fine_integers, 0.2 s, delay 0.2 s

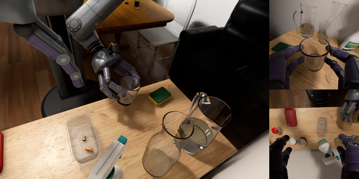R 720 -140 341, 0 0 -100, 0 100 0, 151, tips 22 -87 176, 22 87 176, -22 87 176, -22 -87 176. L 621 130 125, 82 31 -49, 42 -90 14, 68, tips 22 45 176, 22 -42 176, -22 -41 176, -22 43 175. Camera 975 -81 551, -57 40 -71, 47 87 11
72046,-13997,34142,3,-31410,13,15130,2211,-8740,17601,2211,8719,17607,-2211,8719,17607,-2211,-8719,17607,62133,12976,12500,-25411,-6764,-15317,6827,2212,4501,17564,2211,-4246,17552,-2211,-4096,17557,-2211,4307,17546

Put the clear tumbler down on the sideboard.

72063,-13987,34139,6,-31411,5,15130,2211,-8739,17601,2211,8718,17607,-2211,8718,17607,-2211,-8718,17607,61763,17142,7203,-23161,-6245,-15525,5341,2211,3165,17364,2211,-2006,17074,-2211,-1949,17086,-2211,2019,17066
